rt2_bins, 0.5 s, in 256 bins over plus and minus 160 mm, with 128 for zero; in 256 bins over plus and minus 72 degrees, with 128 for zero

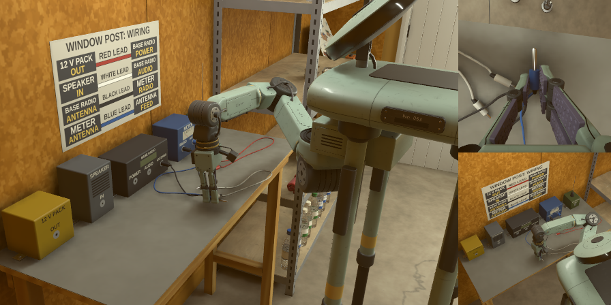R 496 129 891, -10 -2 -99, -27 96 1, 14. Base. Camera -191 1105 1531, 50 -77 -39, -83 -55 3

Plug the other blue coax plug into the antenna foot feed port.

0 144 140 162 131 136 58 255 128 128 128
